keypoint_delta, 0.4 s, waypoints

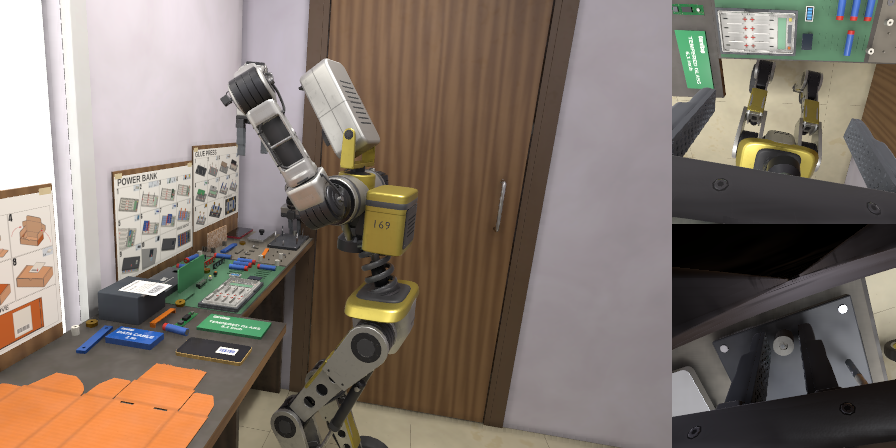R -148 486 1888, 6 98 19, 96 0 -29, 25. L -230 94 1264, 0 100 0, 37 0 93, 110. Base. Camera 515, 2 23 97, 100 -7 0

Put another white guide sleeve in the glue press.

R499462499501500500501500500 B500500500
